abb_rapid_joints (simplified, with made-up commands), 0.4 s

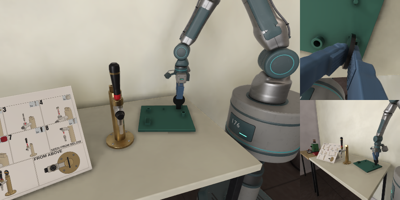R joints 37 25 129 0 26 168, 360 -250 85, 0 -1 -100, -41 -91 0, 6. Torso joints 219. Base. Camera 823 519 497, -32 -84 -43, -93 36 -2
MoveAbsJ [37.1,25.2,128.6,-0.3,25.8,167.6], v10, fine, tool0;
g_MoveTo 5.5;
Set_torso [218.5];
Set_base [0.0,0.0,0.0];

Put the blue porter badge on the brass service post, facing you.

MoveAbsJ [33.7,20.9,124.4,-0.1,34.1,156.0], v150, fine, tool0;
g_MoveTo 0.4;
Set_base [0.0,-0.1,0.0];
